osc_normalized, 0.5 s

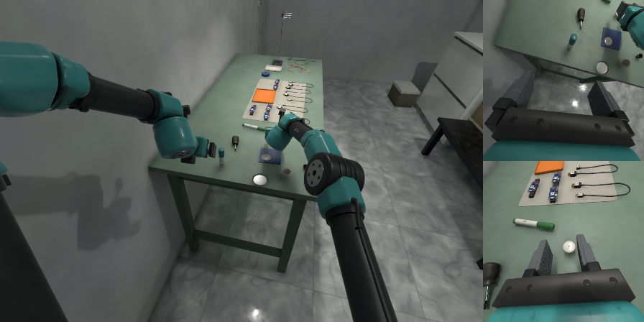R 972 -20 872, 90 7 -44, 8 -100 1, 44. L 590 225 1043, 68 1 -73, 1 -100 -1, 94. Camera 53 11 1508, 73 10 -67, 14 -99 0

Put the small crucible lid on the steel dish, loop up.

[0.104, -0.024, -0.189, 0.012, 0.007, -0.001, 0.20, 0.000, 0.000, 0.000, 0.000, 0.000, 0.000, -1.00]
